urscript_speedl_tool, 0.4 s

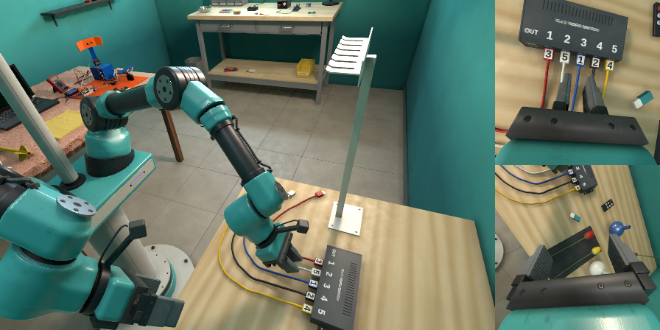R -184 461 211, 66 74 14, 65 -47 -60, 94. L 66 659 385, 59 77 -25, -38 -1 -92, 22. Camera 736, -5 64 77, 100 8 0

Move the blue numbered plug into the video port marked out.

speedl(in_tool([0.000, 0.000, 0.000, 0.00, 0.00, 0.00]), a=5) # right
rq_move(0) # right
speedl(in_tool([0.002, 0.006, 0.028, -0.01, 0.01, 0.02]), a=5) # left
rq_move(194) # left
